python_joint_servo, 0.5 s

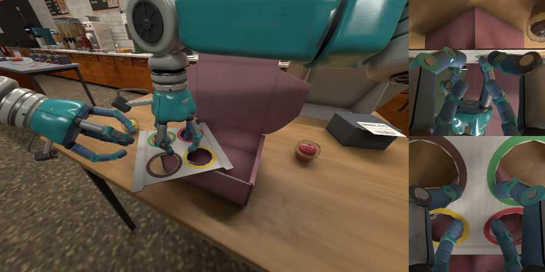R joints 73 0 -67 70 66 -92 101, 404 90 954, 1 1 -100, 93 -38 1, 48, tips 0 -29 123, 32 0 123, 0 32 124, -32 0 123. L joints 74 79 -110 126 -49 0 72, 375 196 975, 30 -73 -61, 50 67 -55, 35, tips 0 24 123, 24 0 123, 0 -24 123, -24 0 123. Torso joints 541. Base. Head 5 36. Camera 163 9 1151, 81 7 -58, 9 -100 0
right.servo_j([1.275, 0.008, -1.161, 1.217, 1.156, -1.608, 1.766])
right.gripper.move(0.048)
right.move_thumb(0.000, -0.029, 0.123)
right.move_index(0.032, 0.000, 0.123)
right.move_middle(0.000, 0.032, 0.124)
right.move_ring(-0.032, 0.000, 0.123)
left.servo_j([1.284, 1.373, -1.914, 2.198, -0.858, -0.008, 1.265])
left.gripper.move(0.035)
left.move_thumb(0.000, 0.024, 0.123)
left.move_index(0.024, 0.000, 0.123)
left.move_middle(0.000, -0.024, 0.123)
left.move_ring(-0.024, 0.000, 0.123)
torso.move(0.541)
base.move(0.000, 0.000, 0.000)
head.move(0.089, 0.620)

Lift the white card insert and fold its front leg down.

right.servo_j([1.260, -0.006, -1.174, 1.182, 1.141, -1.582, 1.746])
right.gripper.move(0.032)
right.move_thumb(0.000, -0.007, 0.112)
right.move_index(-0.002, 0.000, 0.106)
right.move_middle(0.000, -0.003, 0.106)
right.move_ring(0.003, 0.000, 0.106)
left.servo_j([1.016, 1.274, -1.691, 2.125, -0.980, -0.036, 1.288])
left.move_thumb(0.000, 0.025, 0.123)
